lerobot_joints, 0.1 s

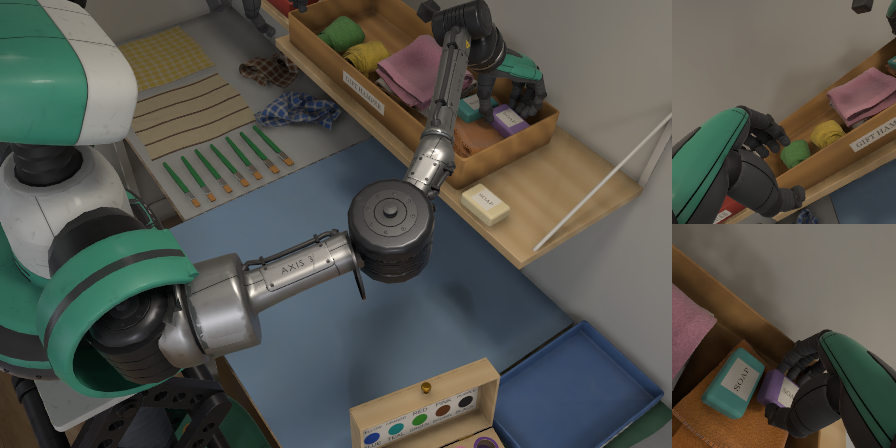R joints 102 20 -82 61 61 -79 42, 672 -120 436, 5 -11 -99, 100 -6 6, 38, tips 15 22 124, 21 74 126, 4 75 125, -13 71 121, -27 71 109. L joints 95 68 -59 133 58 -84 60, 455 194 520, 43 0 -90, -90 1 -43, 49, tips 15 -15 124, 21 -79 125, 4 -79 126, -13 -80 121, -28 -82 109. Torso joints 347. Base. Camera -26 -653 1092, 38 55 -75, 83 -56 1
{"right_j1.pos": 101.8, "right_j2.pos": 20.5, "right_j3.pos": -81.9, "right_j4.pos": 61.1, "right_j5.pos": 60.7, "right_j6.pos": -78.6, "right_j7.pos": 42.1, "right_grip.pos": 39, "right_thumb_x.pos": 15.0, "right_thumb_y.pos": 21.7, "right_thumb_z.pos": 124.2, "right_index_x.pos": 20.7, "right_index_y.pos": 73.8, "right_index_z.pos": 125.8, "right_middle_x.pos": 4.1, "right_middle_y.pos": 74.7, "right_middle_z.pos": 125.5, "right_ring_x.pos": -12.5, "right_ring_y.pos": 70.8, "right_ring_z.pos": 121.1, "right_little_x.pos": -27.1, "right_little_y.pos": 70.8, "right_little_z.pos": 109.3, "left_j1.pos": 94.8, "left_j2.pos": 68.0, "left_j3.pos": -59.1, "left_j4.pos": 133.2, "left_j5.pos": 58.0, "left_j6.pos": -84.1, "left_j7.pos": 60.3, "left_grip.pos": 51, "left_thumb_x.pos": 14.7, "left_thumb_y.pos": -14.8, "left_thumb_z.pos": 124.4, "left_index_x.pos": 21.4, "left_index_y.pos": -78.7, "left_index_z.pos": 125.4, "left_middle_x.pos": 3.6, "left_middle_y.pos": -79.1, "left_middle_z.pos": 125.5, "left_ring_x.pos": -12.6, "left_ring_y.pos": -79.5, "left_ring_z.pos": 121.3, "left_little_x.pos": -27.6, "left_little_y.pos": -81.7, "left_little_z.pos": 109.2, "t1.pos": 346.9, "forward.pos": 0.0, "left.pos": 0.0, "turn_left.pos": 0.0}

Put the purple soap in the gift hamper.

{"right_j1.pos": 101.5, "right_j2.pos": 20.4, "right_j3.pos": -82.0, "right_j4.pos": 61.0, "right_j5.pos": 60.6, "right_j6.pos": -78.5, "right_j7.pos": 42.1, "right_grip.pos": 24, "right_thumb_x.pos": 15.7, "right_thumb_y.pos": 35.9, "right_thumb_z.pos": 121.3, "right_index_x.pos": 21.1, "right_index_y.pos": 64.7, "right_index_z.pos": 123.6, "right_middle_x.pos": 4.2, "right_middle_y.pos": 70.6, "right_middle_z.pos": 124.4, "right_ring_x.pos": -12.3, "right_ring_y.pos": 70.3, "right_ring_z.pos": 121.6, "right_little_x.pos": -27.1, "right_little_y.pos": 71.5, "right_little_z.pos": 109.3, "left_j1.pos": 94.8, "left_j2.pos": 68.1, "left_j3.pos": -59.1, "left_j4.pos": 133.2, "left_j5.pos": 58.0, "left_j6.pos": -84.1, "left_j7.pos": 60.3, "left_grip.pos": 52, "left_thumb_x.pos": 14.8, "left_thumb_y.pos": -14.6, "left_thumb_z.pos": 124.4, "left_index_x.pos": 21.4, "left_index_y.pos": -78.9, "left_index_z.pos": 125.5, "left_middle_x.pos": 3.7, "left_middle_y.pos": -78.5, "left_middle_z.pos": 125.5, "left_ring_x.pos": -12.6, "left_ring_y.pos": -79.7, "left_ring_z.pos": 121.3, "left_little_x.pos": -27.6, "left_little_y.pos": -81.8, "left_little_z.pos": 109.2, "t1.pos": 346.9, "forward.pos": -0.1, "left.pos": 0.0, "turn_left.pos": 0.0}
